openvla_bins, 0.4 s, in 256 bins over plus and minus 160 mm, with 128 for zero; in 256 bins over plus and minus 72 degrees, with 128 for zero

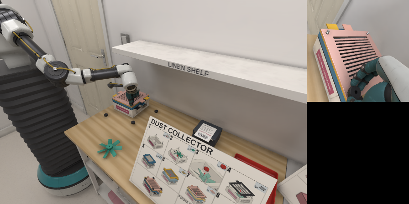R -139 4 957, 1 84 55, -6 -55 83, 18, tips 18 31 124, 24 64 125, 7 64 126, -10 42 56, -22 42 50. Base. Camera 647, -1 -83 -55

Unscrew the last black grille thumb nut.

128 128 128 128 128 128 86 127 122 128 127 134 128 128 133 127 128 127 133 129 126 132 128 128 128
